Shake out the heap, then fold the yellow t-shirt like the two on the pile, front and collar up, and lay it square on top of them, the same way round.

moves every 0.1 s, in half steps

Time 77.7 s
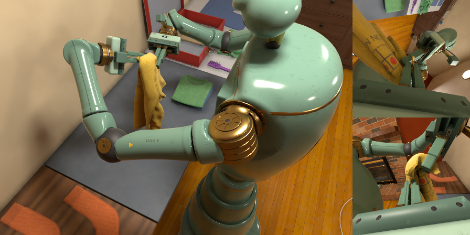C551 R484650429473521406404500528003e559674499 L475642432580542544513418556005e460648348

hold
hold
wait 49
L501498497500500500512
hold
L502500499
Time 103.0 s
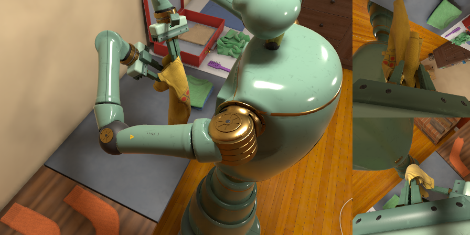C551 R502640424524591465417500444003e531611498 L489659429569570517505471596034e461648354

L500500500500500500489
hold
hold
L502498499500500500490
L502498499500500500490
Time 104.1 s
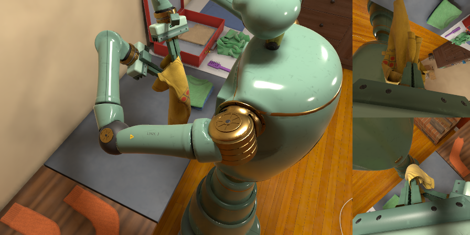C551 R502640424524591465417500444003e531611498 L489659429569570517505471596003e461648354

hold
hold
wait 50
R500500506498508501500 L492496496497490499500
R499500515494516500500 L483492494495482498500
R500500517491520499500 L478490491495478498500
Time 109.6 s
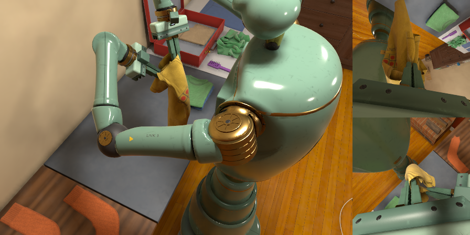C551 R502640426521590461413499451003e533612501 L487658428568570521497474596003e461648352

R498500518493520498500 L480490492497478497500
R498500518494520500500 L481490490496478495500
R498500518494520500500 L481490490494478496500
R498500518494520500500 L481490490495476498500
R498500518493520498500 L481490490497478497500
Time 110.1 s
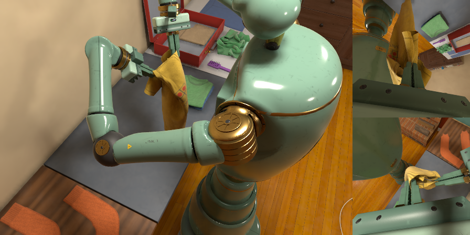C551 R501640431513587452405496468003e540615507 L482655426565569533476478594003e459648345

R496500518493520498500 L483492489496478495500
R496500518493520498500 L485492488494478496500
R496500518494520500500 L484490487495478498500
R499500520494520500500 L484490487495478498500
R499500520493520498500 L486492486497478497500
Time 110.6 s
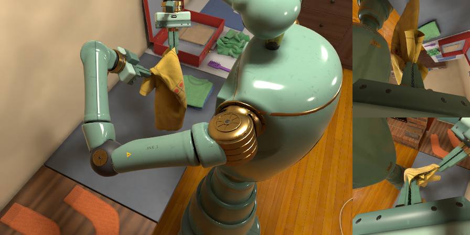C551 R500641436503583445401495486003e546619512 L478653423560568542456483588002e459647337

R497500520493520498500 L486492484495478498500
R497500520493518498500 L487492481495478498500
R498498522494518500500 L487492481495480498500
R498500522496516500500 L487492481495482498495
R498500522495516498500 L487492481495480498500e506500475
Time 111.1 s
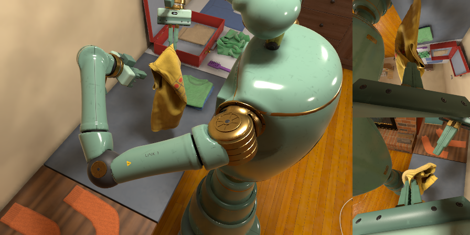C551 R499641441494580440400495503003e554622517 L474650419553568550440488579000e459646329

R495502521493518498500 L492490484497480497500e506500475
R494502517494516500500 L493492486497484497500
L497496492497492499500
R500498504500502500500 L499498498
hold
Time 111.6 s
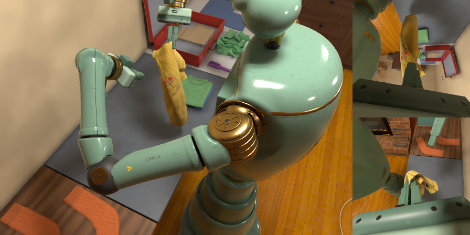C551 R498642444489578438401496512003e558623519 L473649417549569554432490573000e460645325

hold
hold
hold
hold
hold
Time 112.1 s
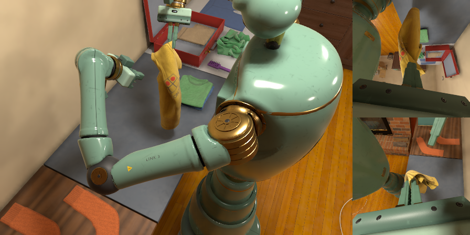C551 R498642444490578438401496512003e558623519 L473649417549569554433490573000e460645325

hold
hold
hold
hold
hold
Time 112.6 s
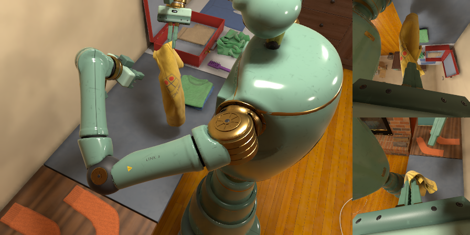C551 R498642444490578438401496512003e558623519 L473649417549569554433490573000e460645325

hold
hold
hold
hold
hold
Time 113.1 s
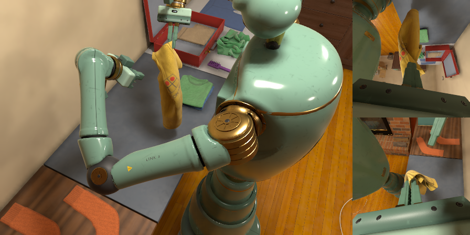C551 R498642444490578438401496512003e558623519 L473649417549569554433490573000e460645325

hold
hold
hold
hold
hold
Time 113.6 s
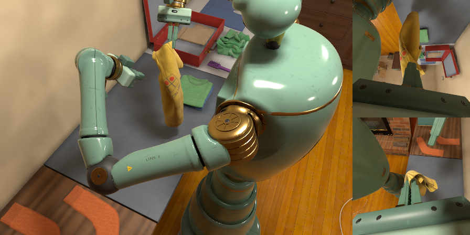C551 R498642444490578438401496512003e558623519 L473649417549569554433490573000e460645325

hold
hold
hold
hold
hold
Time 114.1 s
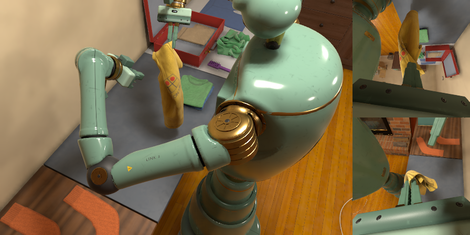C551 R498642444490578438401496512003e558623519 L473649417549569554433490573000e460645325

hold
hold
hold
hold
hold
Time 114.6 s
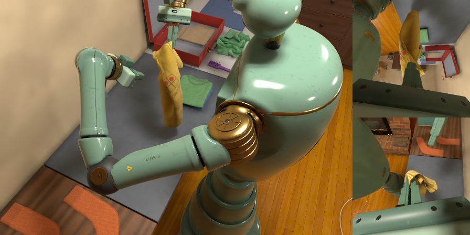C551 R498642444490578438401496512003e558623519 L473649417549569554433490573000e460645325

hold
hold
hold
hold
hold
hold
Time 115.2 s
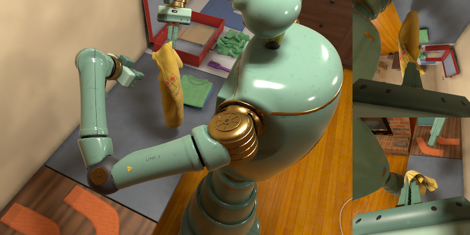C551 R498642444490578438401496512003e558623519 L473649417549569554433490573000e460645325

R503498490503492501500 L494500507503508501512
R506498481506484500500 L488500513503518503525
R506498476506480500500 L487502516503522503500
R507498478507478502500 L487502517504520505512
R507496478507478502500 L491502516504520505500
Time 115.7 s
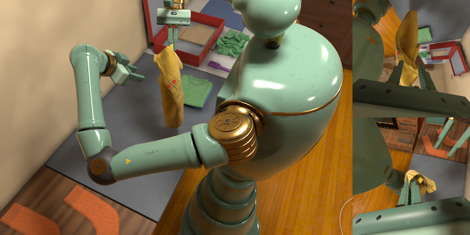C551 R499642440497581441400495498003e553621516 L470650420555568549444487582037e459645331

R507496478506480500500 L495500515503520503500
R505498485504488500500 L496500508503512503500e494480513
Le494470489
R502498499 L501500497500500500500e493462481
R502498499500500500500 L502498499500500500513e494462483
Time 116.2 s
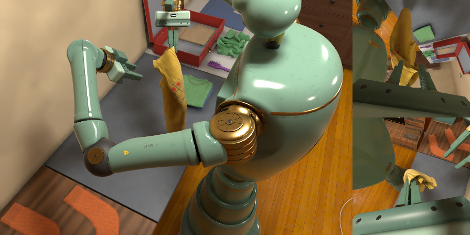C551 R499641437503583444401495488003e549620514 L469650422558568544452484586037e457639333

R504498492504492499500 L500500504503508501500e496474500
R505498483506484500500 L500500511503516503500
R505496479507480502500 L502502512503520503500
R507496478507478502500 L505502513503520503500
R507498478507478502500 L507502512506522504500
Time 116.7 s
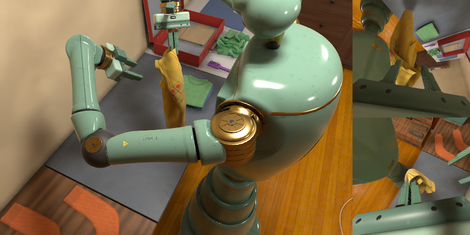C551 R500641433510585449403496475003e543617510 L469650424562569538464481592050e457635338

R507496478506480500500 L509502512506522504500
R505496479508480499500 L507502514503520503500
R507498478509478501500 L508502516503520503500
R507498478507478502500 L510502515504520505500
R507496478506480500500 L510502515504520505500
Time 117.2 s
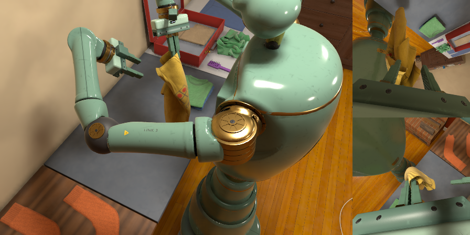C551 R502640428519589458410498456003e536614503 L471651428566569528484476596050e457634347

R505496479507480502500 L511500517504520505500
R505496479507480502500e473496472 L511500519505522502500e508506546
R504498488504486500500e480504480 L511502519505522502500e516532556
L511504519504518505500e525550561
L507504514504510505500e520538542
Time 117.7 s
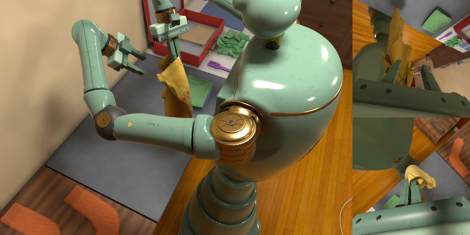C551 R502640424524591465417500444003e531612498 L474652433569570518503472596050e461639360

L505502507
R501498497
hold
hold
hold
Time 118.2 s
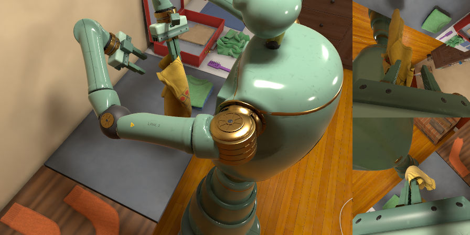C551 R502640424523591465417500444003e531612498 L474652434568571518505471596050e462641362

hold
R503498501
hold
hold
hold
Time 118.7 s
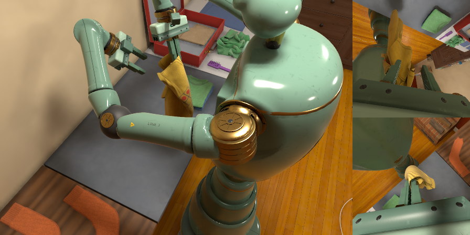C551 R503639424523591465417500444003e531612498 L474652434568571518504471596050e462641362

hold
hold
hold
hold
hold
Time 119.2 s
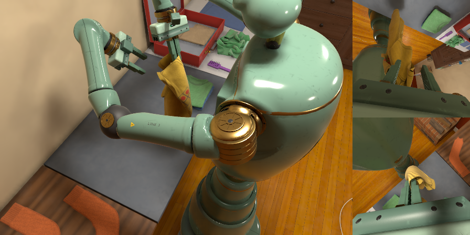C551 R503639424523591465417500444003e531612498 L474652434568571518504471596050e462641362

hold
hold
hold
hold
hold
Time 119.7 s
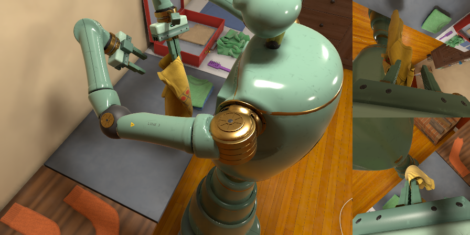C551 R503639424523591465417500444003e531612498 L474652434568571518504471596050e462641362

hold
hold
hold
hold
hold
hold
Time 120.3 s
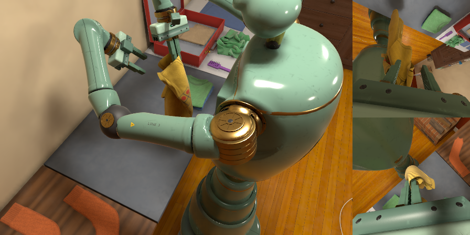C551 R503639424523591465417500444003e531612498 L474652434568571518504471596050e462641362

hold
hold
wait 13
R502500499500502500500 L501500497
R503498503500512500500 L494500483500494496500
R505498509502522499500 L486500469498486490500e487506454
